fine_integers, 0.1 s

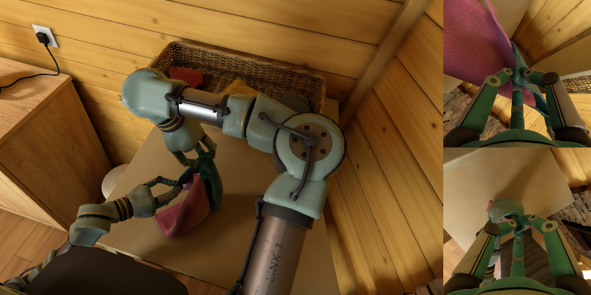R 478 -54 354, 23 -36 -91, -81 -58 3, 3, tips 0 -1 146, 11 10 148, -9 9 147. L 461 17 173, 76 -59 -28, 65 72 27, 0, tips 0 12 147, 5 -2 149, -5 -2 148. Base. Camera 118 -174 874, 60 13 -79, 29 -95 7
47816,-5403,35399,25540,-13086,5469,278,0,-141,14631,1097,967,14784,-866,851,14662,46144,1743,17268,8373,16586,-2610,0,0,1203,14705,467,-231,14869,-462,-193,14839,0,0,0

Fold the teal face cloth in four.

47914,-6309,35847,26031,-12335,5037,5040,0,3169,11778,-2941,-1755,10520,2823,-1668,10661,46099,3026,18640,9391,16967,-2544,5796,0,-2283,12106,-3792,2165,9990,3795,2153,9971,20,-1,-3
